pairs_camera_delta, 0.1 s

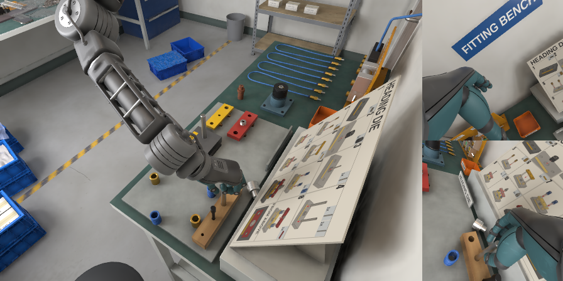R 30 121 620, 2 67 74, 98 -15 10, 21, tips 15 30 124, 23 66 125, 6 66 125, -10 40 66. L 325 -402 573, 3 67 74, -83 -39 39, 96, tips 15 12 123, 21 -106 124, 4 -106 125, -13 -107 122. Camera 658, -3 -67 -74

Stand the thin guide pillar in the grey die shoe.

R: position x=+1 y=+13 z=+15 rotation rx=+0.0 ry=-0.4 rz=-0.4 grip=-3 thumb thumb_x=+0 thumb_y=+0 thumb_z=+0 index index_x=+0 index_y=-1 index_z=+1 middle middle_x=+0 middle_y=-1 middle_z=+0 ring ring_x=+0 ring_y=+0 ring_z=+0 | L: position x=+0 y=+0 z=+0
